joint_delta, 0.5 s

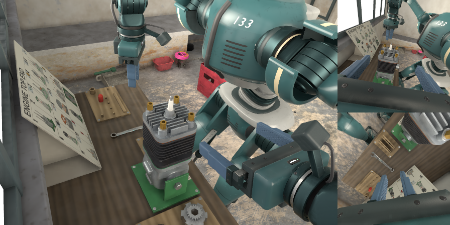R joints 126 25 -113 116 118 -72 112, 353 -61 986, -1 1 -100, 54 84 0, 31. L joints 133 104 -123 111 -22 84 -76, 311 304 1072, 1 -97 -26, -100 -1 0, 110. Torso joints 339. Base. Camera 563 511 1366, -39 -67 -63, -89 45 6

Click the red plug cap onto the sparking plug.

R446639445550395494224500 B500500500
